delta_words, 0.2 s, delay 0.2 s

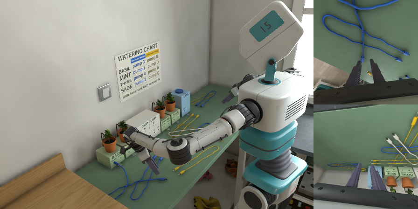R 422 781 1588, -42 74 52, -78 0 -62, 32. L -57 890 1051, 40 91 9, -23 0 97, 31. Base. Camera 955, -3 44 90, 100 6 0

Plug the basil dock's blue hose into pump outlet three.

R right 0 L right 21 down 4 near 9 cw 13 B500500500
